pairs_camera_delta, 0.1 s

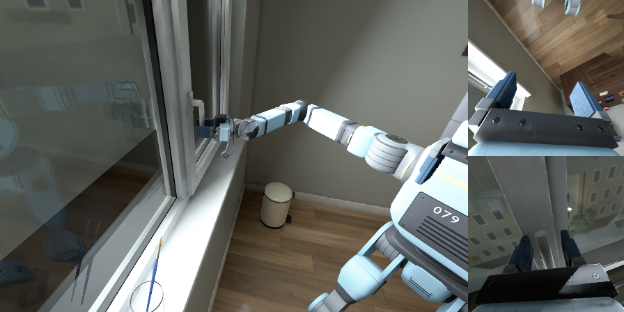R -121 -99 778, -100 -2 -6, 4 56 -83, 50. L 342 56 324, -5 83 55, 54 49 -69, 94. Camera 702, 5 -83 -55

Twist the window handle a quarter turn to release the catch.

R: position x=+0 y=+0 z=+0 grip=-40 | L: position x=+0 y=+0 z=+0
